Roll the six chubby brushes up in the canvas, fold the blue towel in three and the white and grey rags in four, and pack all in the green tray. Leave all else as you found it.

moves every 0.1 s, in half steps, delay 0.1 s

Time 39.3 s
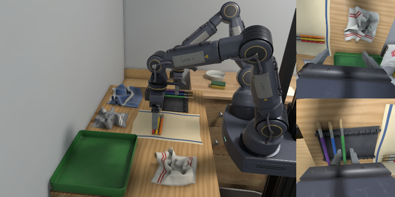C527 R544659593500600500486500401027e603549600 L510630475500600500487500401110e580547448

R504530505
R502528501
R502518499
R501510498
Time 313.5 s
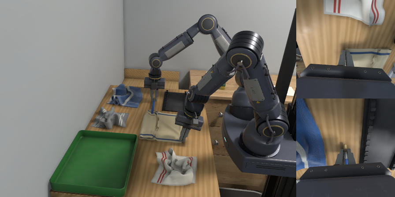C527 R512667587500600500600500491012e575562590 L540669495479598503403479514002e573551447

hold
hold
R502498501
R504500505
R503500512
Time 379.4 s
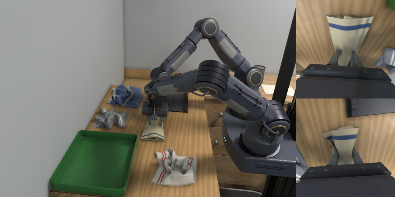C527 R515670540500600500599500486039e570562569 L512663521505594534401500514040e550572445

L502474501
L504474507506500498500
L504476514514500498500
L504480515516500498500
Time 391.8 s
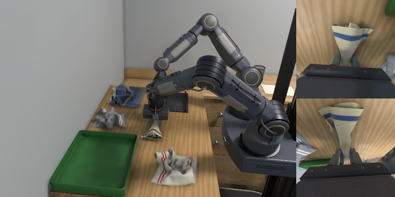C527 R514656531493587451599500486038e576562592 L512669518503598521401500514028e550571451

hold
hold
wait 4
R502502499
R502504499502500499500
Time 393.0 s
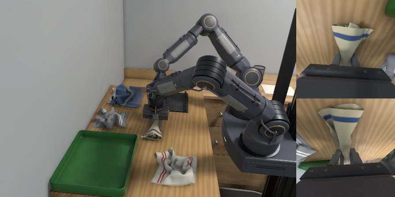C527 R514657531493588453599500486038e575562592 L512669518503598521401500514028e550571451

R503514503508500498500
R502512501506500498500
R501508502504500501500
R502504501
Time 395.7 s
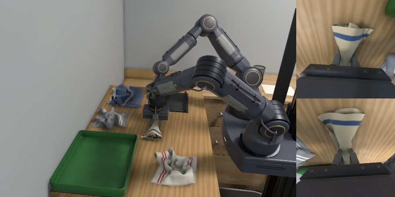C527 R514661532495591458599500486025e573563588 L512669518503598521401500514028e550571451

hold
R502500499501500502496
R502500499501500502496
R502502501500500500496
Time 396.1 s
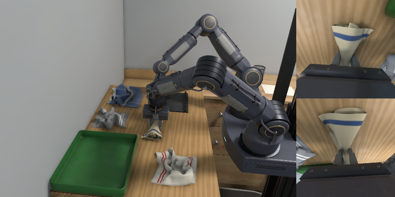C527 R514660532494591458599500486019e574562588 L512669518503598521401500514028e549571451

R502500501
R502502499500500500496
R502500499
R504500499500500500497
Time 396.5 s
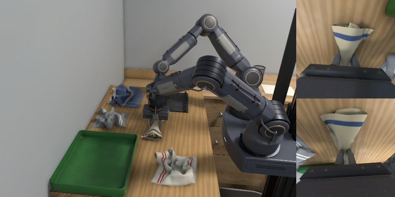C527 R514660532494591458599500486013e574562589 L512669518503598521401500514028e549572451

hold
R502500499500500500497
hold
R504502501500500500497
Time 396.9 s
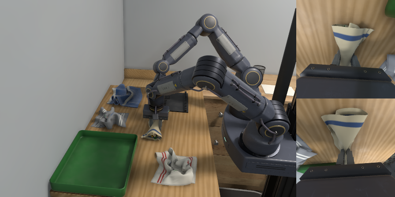C527 R514659532494591458599501486007e574562589 L512669518503598521401500515028e550572451

hold
hold
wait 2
R504504499501500498506
hold
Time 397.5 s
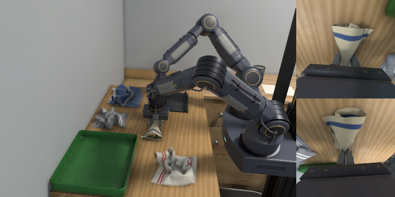C527 R514659532493590458599501486004e574562589 L512669518503598521401500515028e550571451

hold
hold
hold
R502504501500500500500
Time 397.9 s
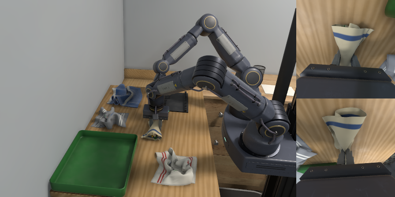C527 R514659532494591458599500486004e574562588 L512669518503598521401500515028e550572451

R502504501500500500490
R504502501
R504500501
hold
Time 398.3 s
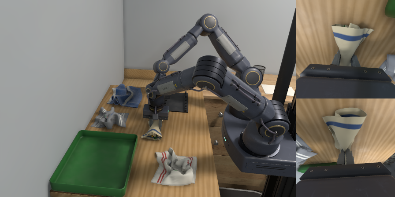C527 R514659532493591458599501486004e574562589 L512669518503598521401500514028e549572451

hold
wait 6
R504500499
R504498499 L500496500
R504496501 L500492500
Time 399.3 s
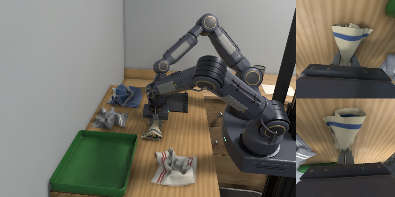C527 R514659532493591458599500486003e574562589 L512669518503598521401500515028e550571451

R502492501 L500490500
R502488499 L502486499
R502484499 L502484499
R502484499 L502484499
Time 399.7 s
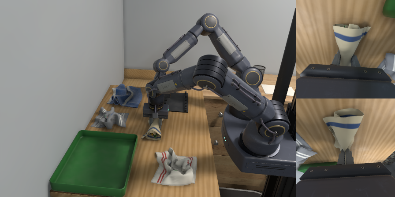C527 R514657532494591458599500486003e575561589 L512667518503598521401500514028e550570451

R502484499 L502484499
R502484499 L502484499
R502484499 L502484499
R502484499 L502484499
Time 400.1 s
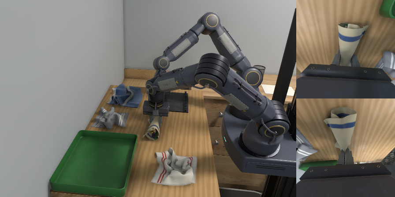C527 R514654532494591458599500486003e576560588 L512664518503598521401500514028e551569450

R502484499 L500486500
R502486501 L500486500
R502488501 L502488499
R502490499 L502492499
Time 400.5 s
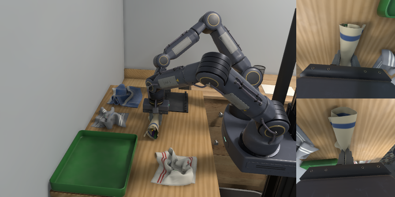C527 R514651532494591458599500486003e578559589 L512661518503598521401500514028e553568450

L502494499
hold
hold
hold
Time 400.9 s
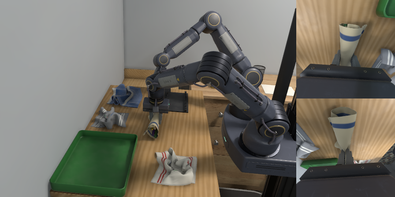C527 R514651532494591458599500486003e578559588 L512661518503598521401500514028e553568450

hold
hold
hold
hold
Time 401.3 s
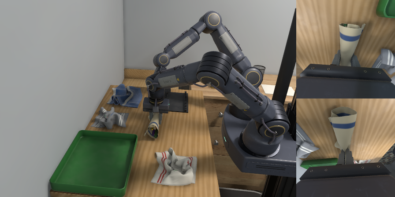C527 R514651532494591458599500486003e578559589 L512661518503598521401500514028e553568450

hold
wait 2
R500496500 L500496500
R498494499 L498494499
R495490497 L495490497501500502500
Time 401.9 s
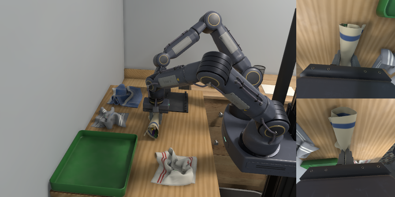C527 R514651532494591458599500486003e578559588 L512660518503598521401500514028e553568450

R493488496501500502500 L490488494
R488484493 L486484493501500504500
R485482492501500504500 L485482492
R485480492 L483480492499500504500
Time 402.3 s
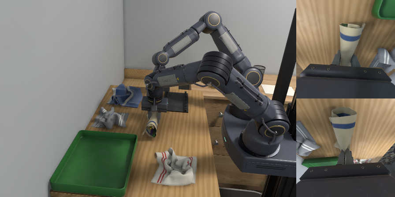C527 R511648531493591459599501486003e577559587 L509658517501598521401498515028e553567449

R486480493499500504500 L483480492
R486480493 L483480492501500504500
R485480492501500504500 L483480492
R488482493 L486482493
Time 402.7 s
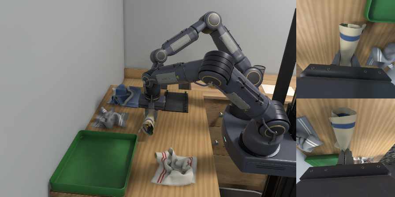C527 R508645530491590458599503486003e577559586 L506655515500598521401497515028e554567449

R488486495501500502500 L488484495499498502500
R493490498 L493490498
R498492499 L496492499501500502500
R499494498501500502500
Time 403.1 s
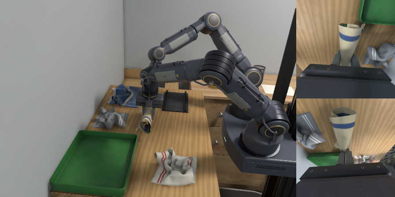C527 R506642528490591459599505486003e576559585 L503652514498598521401495514028e554566448

hold
hold
hold
B500501500
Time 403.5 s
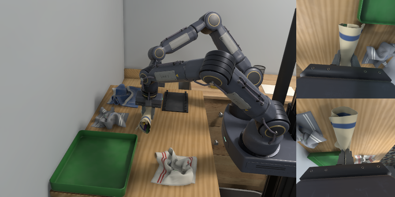C527 R505642528489591459599505486003e577559585 L503651514498598521401495514028e554566448

B500509500
B500524500
B500540500
L501500489 B500550500
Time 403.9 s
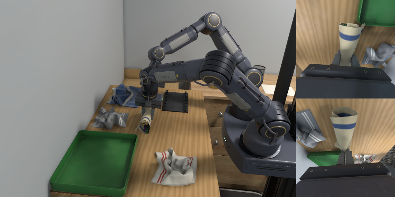C527 R504642523489590459599505486003e575559576 L502651509498598521401495514028e553566439

B500552500
B500547500
B500535500
B500519500
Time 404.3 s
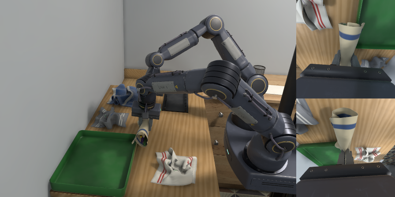C527 R502642501489591460599505486003e573559557 L499652487498598522401495514028e551566420

hold
R504498507498500501500
R503498503
hold
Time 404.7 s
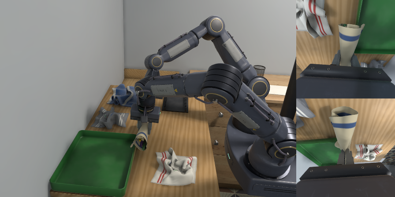C527 R501642499489591459599505486003e573559556 L499651485498598521401495514028e550566419

hold
hold
hold
hold
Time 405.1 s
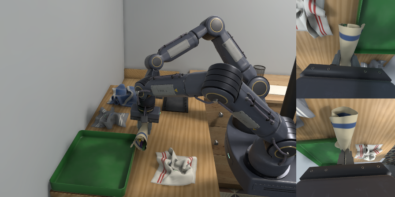C527 R501642499489591459599505486003e573559556 L499651485498598522401495514028e551566419

hold
R499498498 L499498496
R496498493 L496498493
R490498486501500502500 L490498486501500502500
R487498481 L485498481
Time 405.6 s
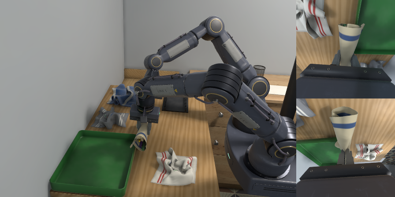C527 R500641498489590459599505486003e572559555 L498651484498598522401495514028e550567419

R481498474501500504500 L479498475501500504500
R478498473501500504500 L476498471499500504500
R475498469499500504500 L475496468499500504500
R476498471499500504500 L475496469501500504500
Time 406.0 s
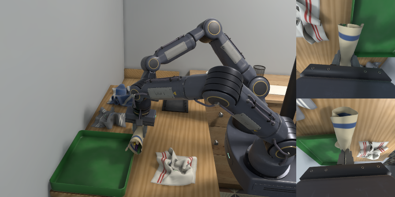C527 R496641493487591459599508486003e569561552 L493651479496598522401492514028e550567416

R475498469499500504500 L473498470501500504500
R475496469501500504500 L473498470501500504500
R476496471501500504500 L473496470499500504500
R478496471501500504500 L475496469499500504500
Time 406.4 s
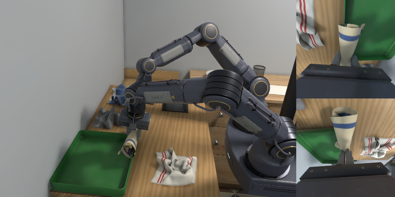C527 R490641486485590459599510486003e565564547 L487651472493597522402490514028e550569414

R476498471499502504500 L475498469499500504500
R476498471499500504500 L475498469501500504500
R476498471502500506500 L473498470501498504500
R476500471502500506500 L474498472499500504500
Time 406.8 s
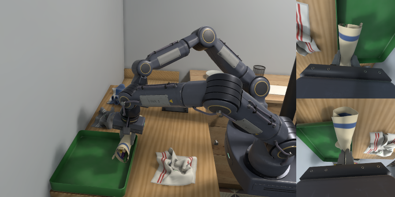C527 R484641479482590460598513486003e561568540 L480651465490597523402487514028e549571411

R476500471 L474500472500500506500
R474500472499500504500 L472502472502500506500
R474502474500500506500 L472502472502500506500
R474502474502500508500 L472500472500500506500
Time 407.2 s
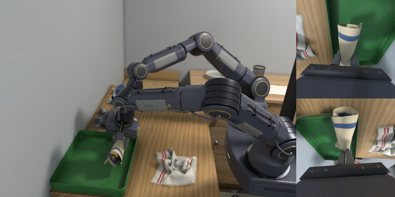C527 R478642474480589460598516486003e558571536 L475652460487596523402484514028e549573410

R474500474502500508500 L472500472500500506500
R474502474500500506500 L472502472500500506500
R474502474500500506500 L472502472502500506500
R474502474500500506500 L472500474502500506500
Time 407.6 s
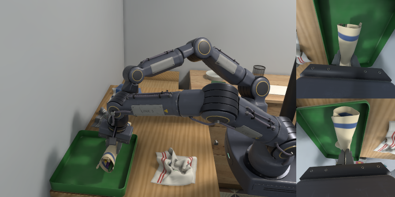C527 R472643467475589461597521486003e554577528 L468652453483596524403479514028e547576408

R477500475502500506500 L475500476500498506500
R483500482501500504500 L480500481
R489500489 L486500487501500504500
R494498493499502502500 L494498493
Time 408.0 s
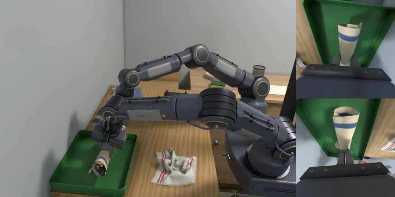C527 R467643463473588461596523486003e552582523 L463653449480595524404476514028e546578407

R499498496 L497498497
R502496501501500502500
L502498501
R502498501
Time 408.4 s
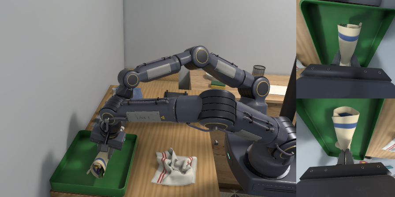C527 R467643462472588461596524486003e552582522 L462653449479595524404476514028e546579406

R502498501
hold
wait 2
L502500501
R502502501 L502502501499500498500
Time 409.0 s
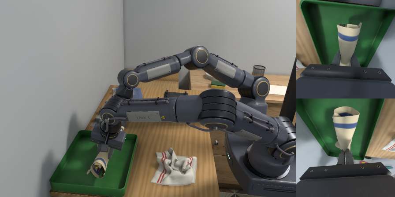C527 R467643462472588461596524486003e552583522 L462653448479595524404476514028e546579406

R502506501 L504506501498500494500
R503512503 L505510503498500492500
R503514503 L507514502497500490500
R503516503 L507516502497500490500
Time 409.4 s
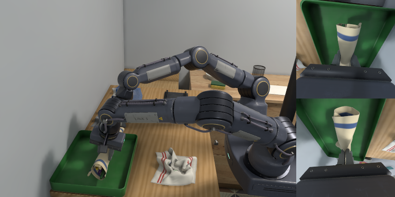C527 R467646462472588461596524486003e552583522 L463655448484596523403481514028e544581408

R502516501 L506516500499500490500
R502516501 L506516500499500490500
R502516501 L506516500499500490500
R503518503 L507518502497500490500
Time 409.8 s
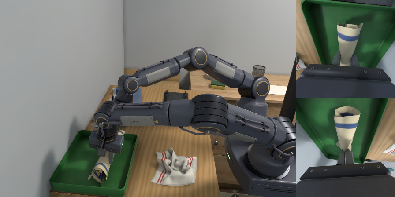C527 R467649462472588461596524486003e551584523 L463659448492597523402488514028e541584410

R503518503 L506518500498500492500
R502516501 L506516500498500494500
R502514501 L506514500498500494500
R504514501 L504516501
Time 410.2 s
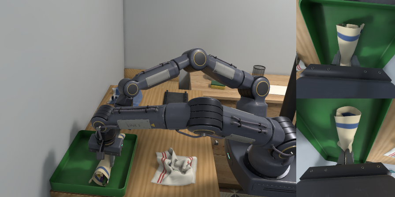C527 R467653462472588461596524486003e550585523 L464663448496598521401493514028e539587411

R505514503 L505516503499500496500
R504512501 L504512501
R502508501 L504506501499500498500
R502504501 L504504501
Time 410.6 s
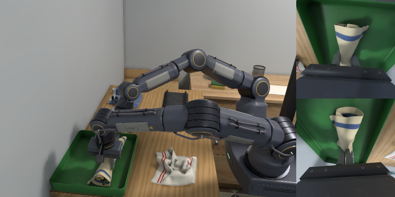C527 R467656462472588461596524486003e550586523 L465666448499598521401496514028e538589412

hold
hold
hold
hold
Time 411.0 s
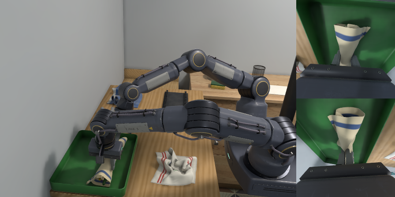C527 R467657462472588461596524486003e550586523 L465667448499598521401496514028e538589412

hold
R503498503
hold
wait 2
L502500501
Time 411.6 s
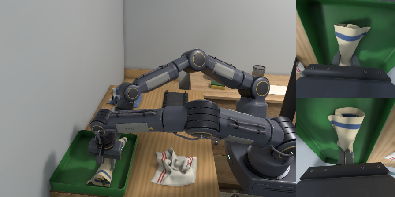C527 R467657462472588461596524486003e550586523 L465667448499598521401496514028e538589412

R503500503
R503504503 L502504501
R502506501 L502504499
R502506501 L502504499
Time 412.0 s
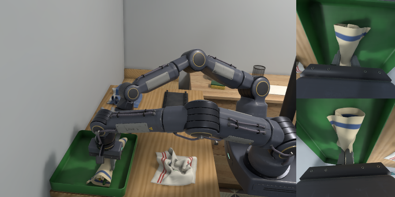C527 R467657463472588461596524486003e550586523 L465667448499598521401496514028e538590412

R502504501 L502502499
hold
hold
L502498501
